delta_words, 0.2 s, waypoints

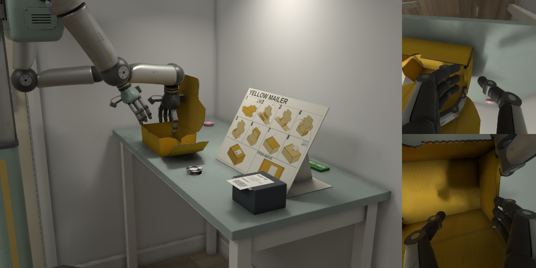R -135 441 1765, -7 97 22, -39 -23 89, 91, tips 0 -55 145, 23 55 147, 0 54 147, -23 53 147. L -252 419 1789, 47 88 2, -38 18 91, 33, tips 0 26 144, 23 -25 147, 0 -25 147, -23 -25 146. Base. Camera 526, 0 27 96, 100 0 0

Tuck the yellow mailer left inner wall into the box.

R left 3 down 22 near 8 tipnear 5 tipright 1 close 15t500499500i500480501m500489502r500497502 L left 35 up 3 near 16 tipaway 0 open 1t500500500i500501500m500500500r500500500 B500500500
